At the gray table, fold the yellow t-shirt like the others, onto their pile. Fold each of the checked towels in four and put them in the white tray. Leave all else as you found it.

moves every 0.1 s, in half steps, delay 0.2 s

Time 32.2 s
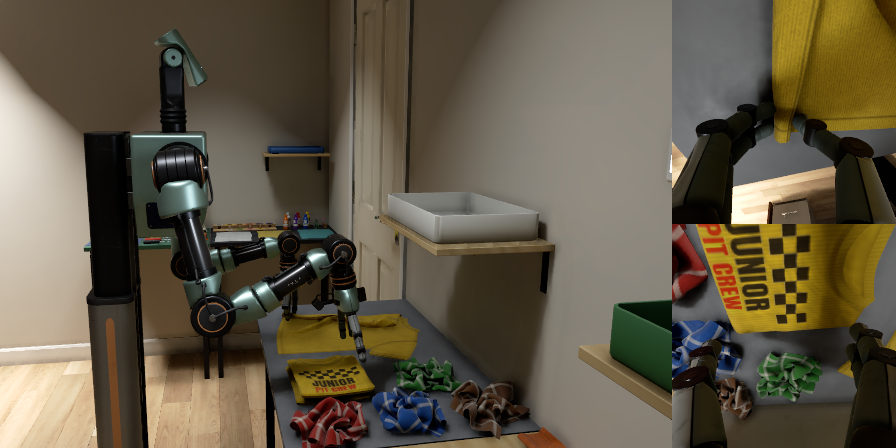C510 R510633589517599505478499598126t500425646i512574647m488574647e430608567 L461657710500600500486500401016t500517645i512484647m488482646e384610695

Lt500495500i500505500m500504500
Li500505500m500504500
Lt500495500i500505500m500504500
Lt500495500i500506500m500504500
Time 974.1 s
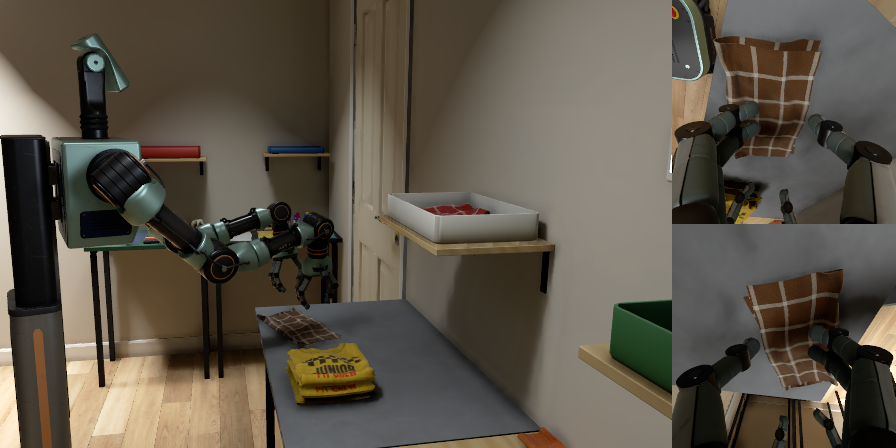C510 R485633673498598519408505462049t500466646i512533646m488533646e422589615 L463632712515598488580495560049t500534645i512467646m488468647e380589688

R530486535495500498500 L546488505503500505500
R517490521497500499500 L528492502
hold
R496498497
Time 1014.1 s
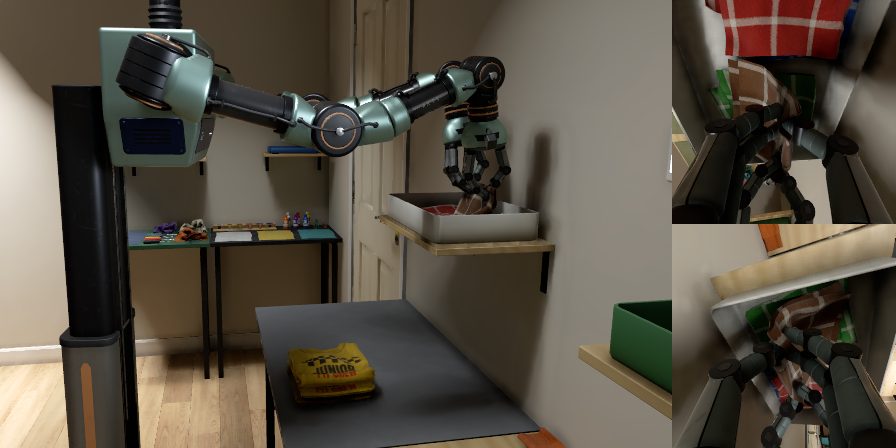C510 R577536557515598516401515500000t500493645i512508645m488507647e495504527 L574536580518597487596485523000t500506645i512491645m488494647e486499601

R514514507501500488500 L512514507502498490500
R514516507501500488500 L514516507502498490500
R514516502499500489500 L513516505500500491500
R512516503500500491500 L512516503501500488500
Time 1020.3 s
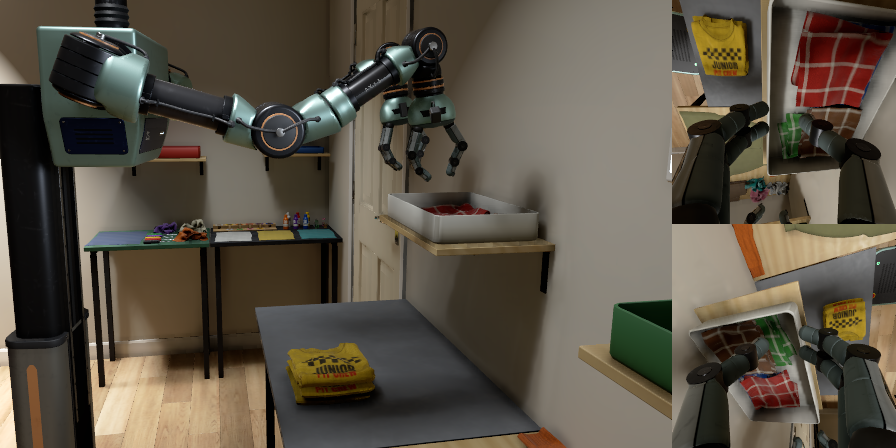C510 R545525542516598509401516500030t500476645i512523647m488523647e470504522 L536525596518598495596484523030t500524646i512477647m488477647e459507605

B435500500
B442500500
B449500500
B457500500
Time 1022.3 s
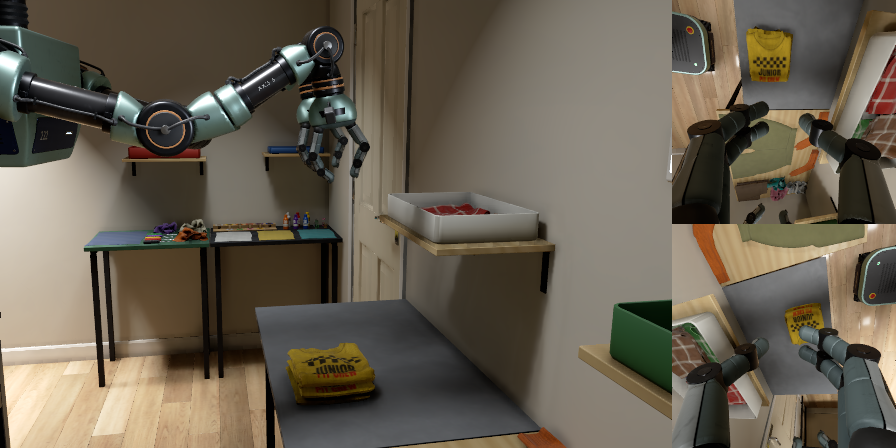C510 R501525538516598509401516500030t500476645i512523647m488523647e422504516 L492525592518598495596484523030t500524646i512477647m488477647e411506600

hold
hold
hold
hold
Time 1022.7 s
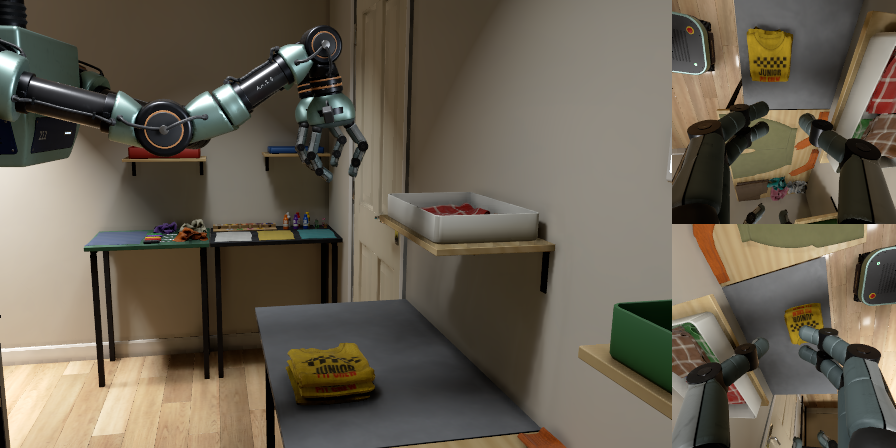C510 R501525538516598509401516500030t500476645i512523647m488523647e422504517 L492525592518598495596484523030t500524646i512477647m488477647e411506600

hold
hold
hold
hold
hold
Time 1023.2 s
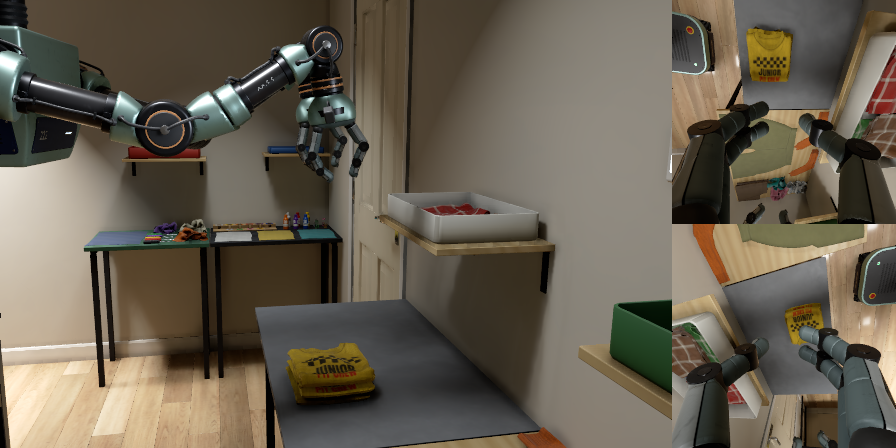C510 R501525538516598509401516500030t500476645i512523647m488523647e422504517 L492525592518598495596484523030t500524646i512477647m488477647e411506600

hold
hold
hold
hold
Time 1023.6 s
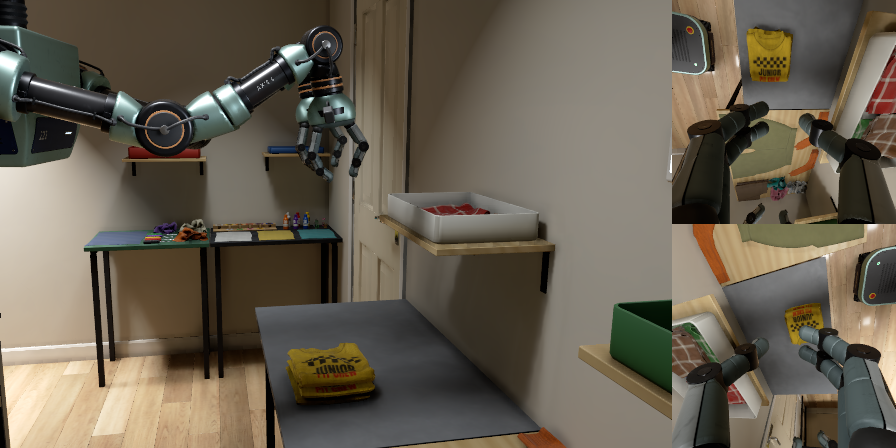C510 R501525538516598509401516500030t500476645i512523647m488523647e422504517 L492525592518598495596484523030t500524646i512477647m488477647e411506600

done
